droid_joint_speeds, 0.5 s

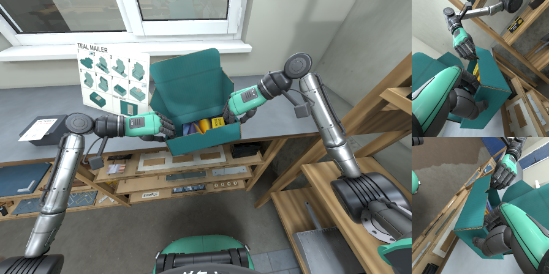R joints 45 32 -20 111 75 -97 -55, 483 -129 930, 24 0 -97, -9 100 -3, 4, tips 15 34 124, 20 53 126, 3 55 126, -12 57 120, -27 55 109. L joints 18 25 -3 118 81 -77 -61, 459 97 896, 30 -42 -86, -6 89 -46, 5, tips 15 -34 124, 21 -54 123, 5 -53 125, -12 -55 121, -27 -55 109. Torso joints 212. Base. Head -4 40. Camera 154 -5 1256, 64 -5 -76, -6 -100 1

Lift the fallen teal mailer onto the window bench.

[0.04, 0.05, -0.04, 0.03, 0.06, -0.04, 0.07, 1.00, 0.000, 0.000, 0.000, 0.000, 0.000, 0.000, 0.000, 0.000, 0.000, 0.000, 0.000, 0.000, 0.000, 0.000, 0.000, -0.06, 0.00, 0.02, 0.05, 0.03, 0.00, 0.04, 1.00, 0.000, 0.000, 0.000, 0.000, 0.000, 0.000, -0.002, -0.002, 0.001, 0.000, 0.000, 0.000, 0.000, 0.000, 0.000, 0.000, 0.000, 0.000, 0.000, 0.00, 0.00]
